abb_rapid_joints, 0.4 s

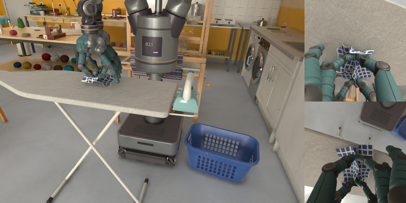R joints 8 41 -1 124 -62 22 -58, 529 -243 932, 0 0 -100, -31 95 0, 0, tips 0 -14 232, 37 124 232, 0 14 235, -37 124 232. L joints -35 70 -10 82 -13 39 146, 665 -203 928, 0 1 -100, 26 -96 -1, 0, tips 0 14 229, 37 -124 232, 0 -15 230, -37 -124 232. Torso joints 247. Camera 1642 345 1340, -87 -19 -46, -23 97 3
T_ROB_R: MoveAbsJ [7.8,41.1,-1.4,124.5,-61.8,21.7,-57.5], vmax, fine, tool0;
T_ROB_R: g_MoveTo 0.0;
T_ROB_R: Set_thumb [0.0,-13.7,232.2];
T_ROB_R: Set_index [36.8,123.9,231.8];
T_ROB_R: Set_middle [0.0,14.2,234.7];
T_ROB_R: Set_ring [-36.8,124.1,231.8];
T_ROB_L: MoveAbsJ [-34.8,70.1,-10.1,81.6,-12.8,39.5,146.4], vmax, fine, tool0;
T_ROB_L: g_MoveTo 0.0;
T_ROB_L: Set_thumb [0.0,13.6,229.2];
T_ROB_L: Set_index [36.8,-124.5,232.5];
T_ROB_L: Set_middle [0.0,-14.5,229.9];
T_ROB_L: Set_ring [-36.8,-123.7,232.0];
Set_torso [246.7];

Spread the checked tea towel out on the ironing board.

T_ROB_R: MoveAbsJ [8.2,40.7,-0.7,124.5,-61.0,22.4,-58.3], vmax, fine, tool0;
T_ROB_R: g_MoveTo 0.1;
T_ROB_R: Set_thumb [0.0,12.6,219.3];
T_ROB_R: Set_index [36.9,124.7,231.8];
T_ROB_R: Set_middle [0.0,-25.3,213.9];
T_ROB_R: Set_ring [-36.9,124.9,231.9];
T_ROB_L: MoveAbsJ [-34.9,69.9,-10.0,81.5,-12.7,40.0,146.3], vmax, fine, tool0;
T_ROB_L: Set_thumb [0.0,-4.7,220.1];
T_ROB_L: Set_index [36.9,-124.8,232.3];
T_ROB_L: Set_middle [0.0,11.6,217.1];
T_ROB_L: Set_ring [-36.9,-123.8,231.9];
